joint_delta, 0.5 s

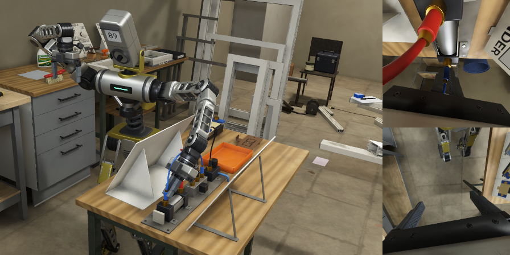R joints 152 43 -107 109 -40 102 -116, 295 -170 370, 0 0 -100, 0 100 0, 110. L joints -55 127 16 67 -9 35 115, 581 459 110, 57 -27 -77, 44 90 1, 13. Torso joints 410. Base. Camera 1748 923 865, -88 -30 -37, -35 93 7

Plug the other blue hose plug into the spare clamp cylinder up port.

R499495500495501501499500 L481522488482497518512487 B500500500
